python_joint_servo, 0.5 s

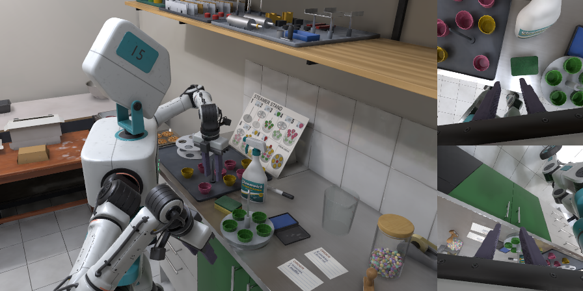R joints 134 114 -88 131 120 -105 -17, 263 -369 212, 34 37 -86, -73 68 1, 44. L joints 105 37 -83 124 104 -100 -46, 344 129 149, 7 6 -100, 71 -71 1, 44. Torso joints 385. Base. Camera 197 -1117 878, 12 89 -43, 99 -12 2
right.servo_j([2.346, 1.991, -1.536, 2.285, 2.090, -1.835, -0.298])
right.gripper.move(0.044)
left.servo_j([1.824, 0.640, -1.448, 2.166, 1.817, -1.739, -0.809])
left.gripper.move(0.044)
torso.move(0.385)
base.move(0.000, 0.000, 0.000)

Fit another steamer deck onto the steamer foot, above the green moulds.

right.servo_j([2.346, 1.988, -1.533, 2.285, 2.091, -1.836, -0.294])
left.servo_j([1.833, 1.092, -1.401, 2.276, 1.826, -1.832, -1.229])
